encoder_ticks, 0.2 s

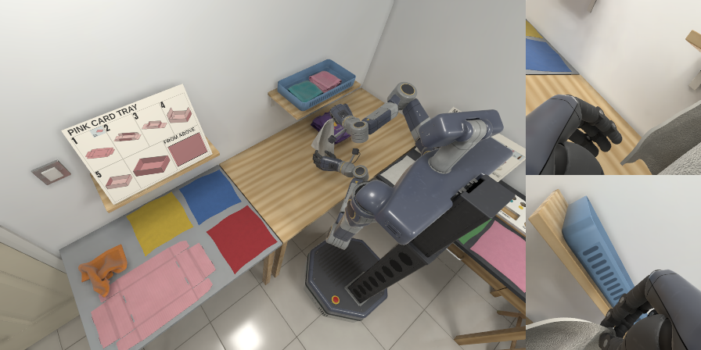R joints 12 102 -89 106 34 -115 77, 514 -76 374, 43 -47 -77, 88 0 48, 0, tips 16 40 123, 20 55 127, 4 52 124, -12 48 122, -28 50 109. L joints -27 8 -30 100 -66 -79 142, 481 -13 192, 84 -38 -37, -43 -90 -5, 35, tips 15 -22 124, 21 -72 126, 4 -72 125, -13 -72 122, -28 -74 109. Torso joints 582. Base. Camera -67 754 1225, 47 -34 -81, -56 -83 2
2179,3208,1031,3257,2436,737,2923,0,16,40,123,20,55,127,4,52,124,-12,48,122,-28,50,109,1736,2138,1704,3191,1300,1150,3668,35,15,-22,124,21,-72,126,4,-72,125,-13,-72,122,-28,-74,109,582,0,0,2048

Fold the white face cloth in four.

2180,3208,1031,3257,2436,737,2923,0,17,55,118,20,43,122,5,50,123,-12,48,122,-28,50,109,1730,2179,1709,3150,1309,1122,3684,30,16,-27,123,21,-69,124,4,-71,125,-13,-72,122,-28,-73,109,582,0,0,2048
